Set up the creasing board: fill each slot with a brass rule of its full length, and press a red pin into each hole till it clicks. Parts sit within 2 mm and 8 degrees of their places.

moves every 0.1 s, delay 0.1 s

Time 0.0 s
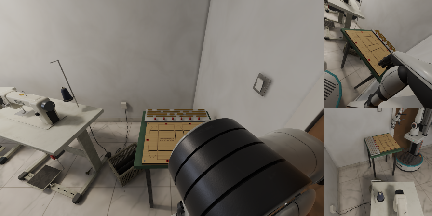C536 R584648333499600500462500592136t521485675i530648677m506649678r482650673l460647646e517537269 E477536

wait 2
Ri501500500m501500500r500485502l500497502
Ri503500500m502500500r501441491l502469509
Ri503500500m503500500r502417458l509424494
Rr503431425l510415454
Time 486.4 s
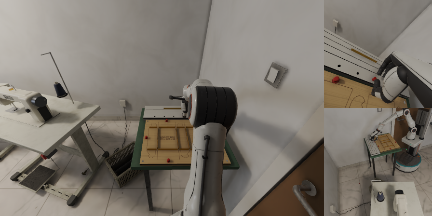C536 R537658447499600500516500599006t524546654i525587657m509562605r486557594l470555585e528550319 E477536

R499510500
R499511499
R500509499
R500506499
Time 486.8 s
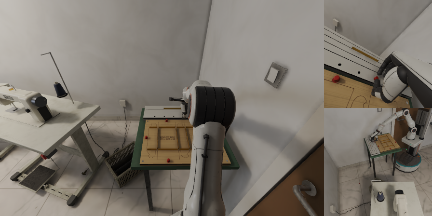C536 R537662447500600500516501599006t524546654i525587657m509562605r486557594l470555585e528551321 E477536

R500503499
R500500499
hold
hold
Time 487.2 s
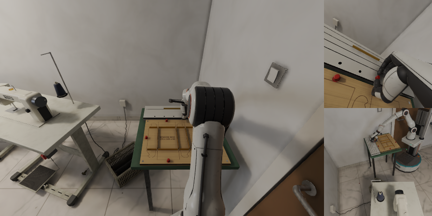C536 R537664447499600500516500599006t524546654i525587657m509562605r486557594l470555585e528552322 E477536

R500499499t500505501i501495500
hold
Rt500504500i500495500
R500499499t500499500i500499500
Rt500501498i500498498m500500499r500500499l500500499
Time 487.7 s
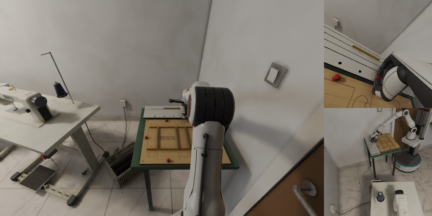C536 R537664447499600500516500599001t524550655i525583657m509562605r486557594l470555585e528552322 E477536

Ri501497498m500499495r500500496l501500496
Rt501503499
Rm500500495r500500496l501501496
R500496499m500500495r500500496l500501496
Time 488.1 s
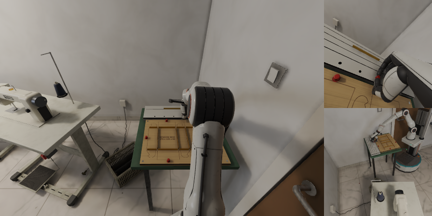C536 R537664447499600500516500599000t524550654i526582656m509561600r486557590l470555581e528552322 E477536

R500491499r500500496
R500488499i500497499m500501497r500501497l500501497
R500487499
R502490497m500501498r499502498
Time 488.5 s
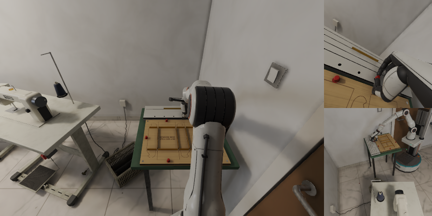C536 R537660447500600500516500599001t525550654i526582656m509562595r486558585l470557577e528551320 E477536

R506494493
R513498485499500500500
R521499476
R529499469
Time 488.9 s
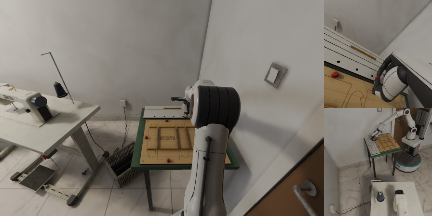C536 R541659443500600499516501599001t525550654i526581656m509563594r486559584l469557576e528550317 E477536

R532499465
R533499463
R534499463
R534499463
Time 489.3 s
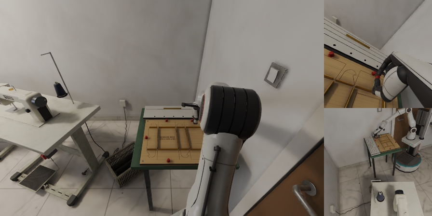C536 R555659428499600500516500599001t525550654i526581656m509563594r486559584l469557576e531545308 E477536

R534500463
R534500462499499499500
R534500463
R533499464499500500500
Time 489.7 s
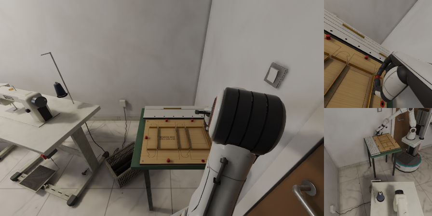C536 R572658410500600500516500599001t525550654i526581656m509563594r486559584l469557576e534541296 E477536

R530500467
R524500474
R516500482
R508502491
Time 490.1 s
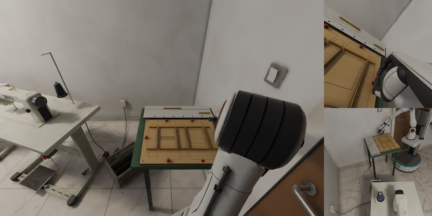C536 R583658399499600500516500599001t525550654i526581656m509563594r486559584l469557576e535540291 E477536

R503505497
R500506499
R499505500
R499503500
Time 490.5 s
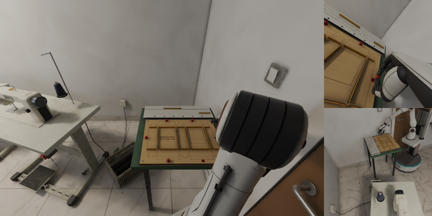C536 R584660398499600499516501599001t525550654i526581656m509563594r486559584l469557576e535540292 E477536

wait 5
R499500500
hold
hold
R500499500t499503499
hold
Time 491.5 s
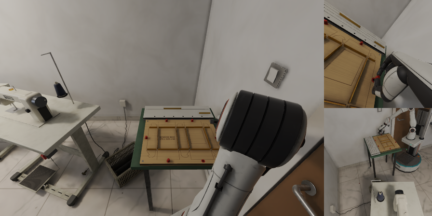C536 R584661398500600499516501599001t525550654i526581656m509563594r486559584l469557576e536540293 E477536

Rt500505498i501495498m500500501
R500502499t501512495i502489494
R499504498t503519490i504482489m499500500
R499505499t503522488i504479487m500501497r500501497l500501498
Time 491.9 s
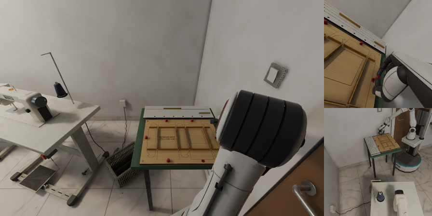C536 R584662398500600499516501599000t524552654i526581656m509563595r486559584l469557576e536541293 E477536

R500503500i503479488m500501496
R500502500t504521489m500501496r500501497l500501497
Rr500502497l500501498
hold
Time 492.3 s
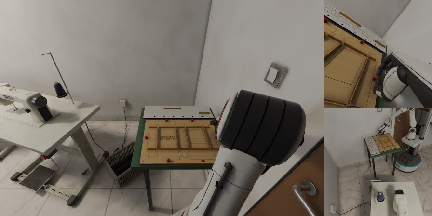C536 R584663398500600499516501599000t522552654i527581656m509564591r486560582l469558574e536541293 E477536

hold
R499500499
R498501499
R498503499
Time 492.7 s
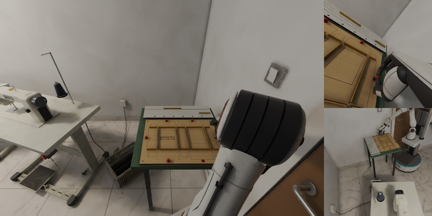C536 R583664398499600499516501599000t523552654i527581656m509564590r486561580l469559572e536541293 E477536

R499504499
R500505499
R500505499
hold
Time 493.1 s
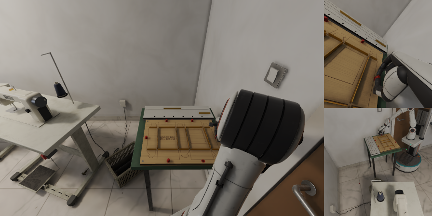C536 R583665398499600499516501599000t523552654i527581656m509564590r486561580l469559572e537541294 E477536

hold
R500506499
R500510499
R499511498
R499513498
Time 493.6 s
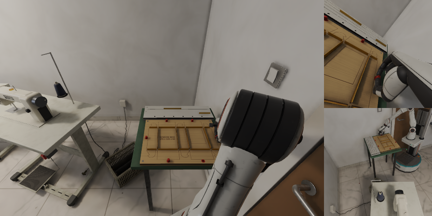C536 R584666398500600500516500599000t523552653i527580656m509564590r486561580l469559572e537541295 E477536

R499513498t505522490m500500499
R499513498
hold
R499513498498500501500
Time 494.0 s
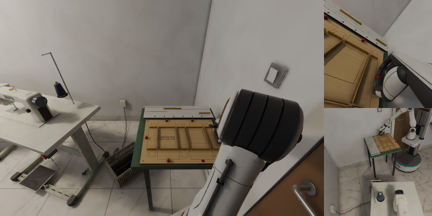C536 R584668399500600500516500599000t523551653i527580655m509564589r486561580l469559572e538541296 E477536

hold
hold
R499507499499500500500t503517493i502484492
R499501499t501506498i501494498
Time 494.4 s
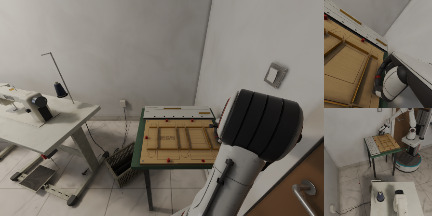C536 R584668399499600500516500599000t523551653i527580655m509564589r486561580l469559572e538541296 E477536

R499498500t500499500i501500500
R500496500500500500500t501498500i501501500
R500493500t501498499i500502499
R500490499
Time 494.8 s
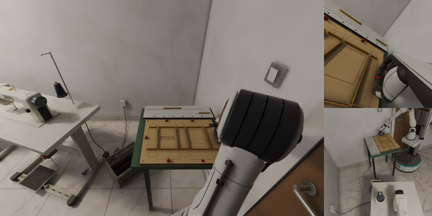C536 R583666398499600500516501599003t523549654i527582656m509564589r486561580l469559572e537541294 E477536

R500485499t500499499i500501499
R500481499t500500501i499503501m500498506r500497504l501498503
R499478499t500499501m500499508r500496505l501497505
R499479499i499503501m500499508r500497509l501497508
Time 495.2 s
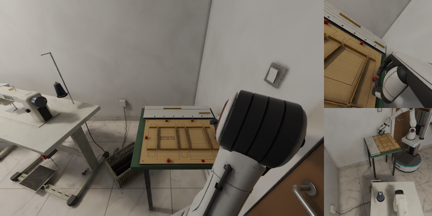C536 R583661398499600500516500599004t524548653i527583655m509563590r486560580l469559573e535540292 E477536

R499485499t501499501i499502501m500500509r500500506
R500489499m500500508r500500504l501500504
R500495498499500501500m500500503r500500503l501500502
Rm500500503r500500503l501500503
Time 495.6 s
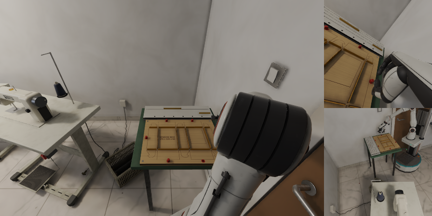C536 R583653398499600500516501599006t524547654i525587657m509562603r486558589l469556581e533539289 E477536

Rr500500503
Rr500500503l500500502
hold
hold
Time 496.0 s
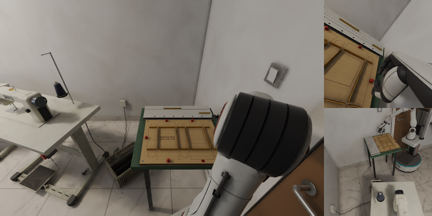C536 R583653398499600499516501599006t525547655i525587657m509562605r486557594l469556585e533539289 E477536

E508503
E529511
E561523
E595536
E621546
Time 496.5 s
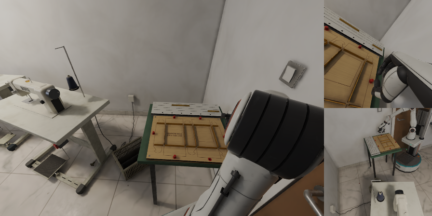C537 R593654388499600499524501597006t525547655i525587657m509562605r486557594l469556585e534540283 E483538

E636552
E636552
E623547
E597537
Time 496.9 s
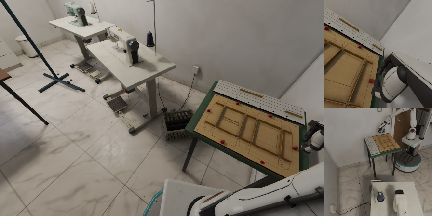C549 R667646321498600500568501573006t525547655i525587657m509562605r486557594l469556585e565531258 E519552

E562523
hold
hold
hold
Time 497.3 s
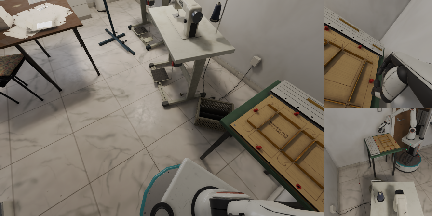C557 R686644253498600500592501540006t525547655i525587657m509562605r486557594l469556585e568529236 E535558

hold
hold
hold
R497492500
R493483501
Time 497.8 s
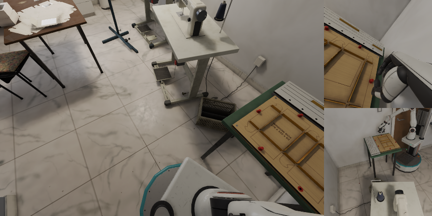C558 R686642248498600501593501538006t525547655i525587657m509562605r486557594l469556585e567529234 E535558

R489471502
R486463503
R484458502
R484461501499500500500
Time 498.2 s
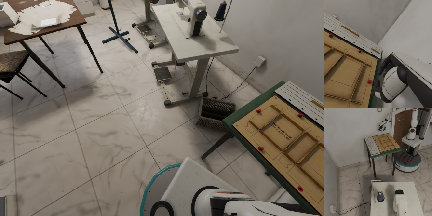C558 R682630249499600501593501538006t525547655i525587657m509562605r486557594l469556585e559528235 E535558

R488469501
R492479501
R496490501
R499497501
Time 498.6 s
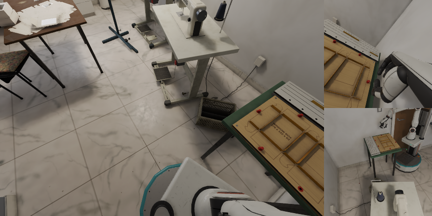C558 R677618249500600500593500538006t525547655i525587657m509562605r486557594l469556585e549527235 E535558

hold
hold
hold
B502504500
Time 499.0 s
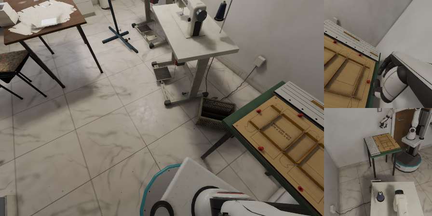C558 R677618249499600500593501538006t525547655i525587657m509562605r486557594l469556585e549527235 E535558

B505511500
B508520500
B511528500
B514535500
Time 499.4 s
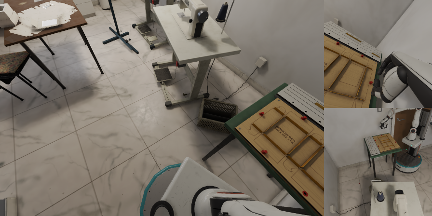C558 R671616250499600500593501537006t525547655i525587657m509562605r486557594l469556585e542526236 E535558

B517541500
B520547500
B522552500
B524557500
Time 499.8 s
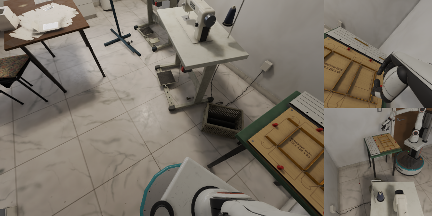C558 R675617252499600500593501537006t525547655i525587657m509562605r486557594l469556585e548527235 E535558

B524560500
B525563500
B526564500
B526563500
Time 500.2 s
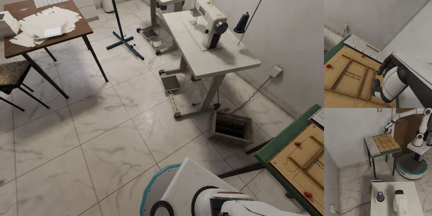C558 R676617257499600500592501538006t525547655i525587657m509562605r486557594l469556585e547526242 E535558

R500500499 B526563500
B526562500
B525560500
B523555500
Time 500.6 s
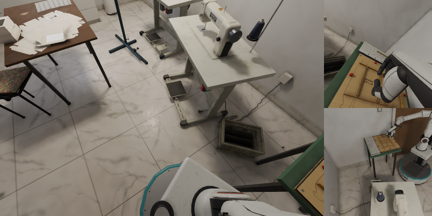C558 R674617256499600500593501537006t525547655i525587657m509562605r486557594l469556585e545526242 E535558

B520550500
B518544500
B516538500
B513531500
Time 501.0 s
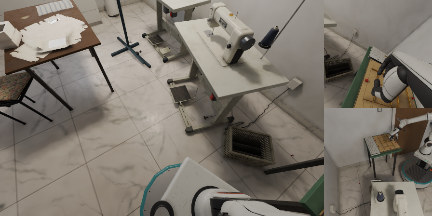C558 R675619253499600500593501537006t525547655i525587657m509562605r486557594l469556585e547528238 E535558

B510525500
B507517500
B504509500
hold
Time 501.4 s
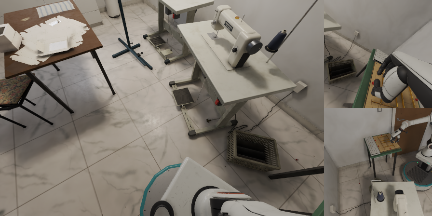C559 R677619248499600499593501538006t525547655i525587657m509562605r486557594l469556585e549528233 E535558

hold
hold
hold
hold
E492499
